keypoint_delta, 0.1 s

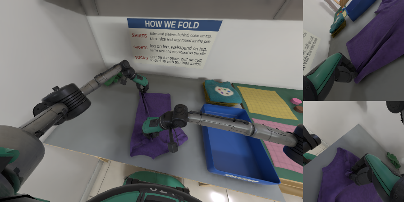R -12 492 194, 0 100 2, -99 -1 16, 0, tips 15 37 124, 20 52 126, 2 48 126, -12 47 122, -28 49 109. L -69 499 517, -3 100 8, -100 -3 4, 0, tips 15 -41 125, 17 -55 125, 3 -50 126, -12 -47 122, -27 -49 109. Base. Head 9 43. Camera 529, -1 76 65, 100 2 0

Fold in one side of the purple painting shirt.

R513503499500501500500501500t505534484i500481491m503491494r500500500l500501500 L498501500t504466482i503518492m502512494r500500500l500500500 E499500
